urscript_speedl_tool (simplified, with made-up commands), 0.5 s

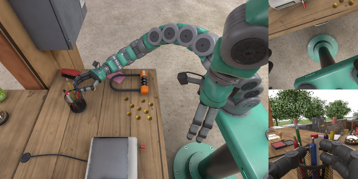R -264 582 460, -66 -6 -75, -75 0 66, 20, tips 0 -19 146, 12 18 146, -12 18 146. L 176 381 214, 0 100 0, 34 0 94, 126, tips 0 75 145, 12 -74 147, -12 -74 147. Camera 705, 0 79 61, 100 0 0

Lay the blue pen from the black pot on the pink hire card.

right: speedl(in_tool([0.000, 0.000, 0.000, 0.00, 0.00, 0.00]), a=5)
right: rq_move(255)
right: set_thumb([0.000, 0.019, 0.001])
right: set_index([0.000, -0.017, 0.000])
right: set_middle([0.000, -0.017, 0.000])
left: speedl(in_tool([0.000, 0.000, 0.000, 0.00, 0.00, 0.00]), a=5)
left: rq_move(0)
left: set_thumb([0.000, 0.000, 0.000])
left: set_index([0.000, 0.000, 0.000])
left: set_middle([0.000, 0.000, 0.000])
